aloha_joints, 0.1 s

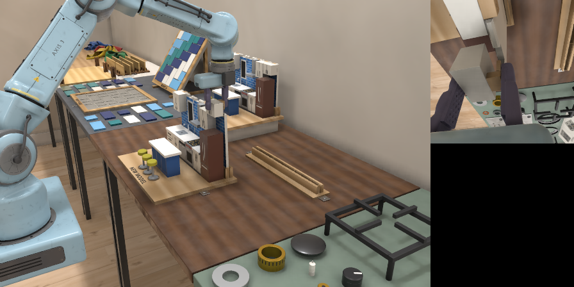R joints -27 39 -36 82 2 79 55, 627 52 239, -1 0 -100, 100 0 -1, 41. Torso joints 583. Base. Camera 88 -906 568, 44 82 -38, 88 -48 -2
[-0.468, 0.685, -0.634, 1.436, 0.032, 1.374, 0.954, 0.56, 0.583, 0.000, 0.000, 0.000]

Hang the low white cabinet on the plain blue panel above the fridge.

[-0.468, 0.696, -0.628, 1.434, 0.045, 1.360, 0.957, 0.48, 0.583, 0.000, 0.000, 0.000]
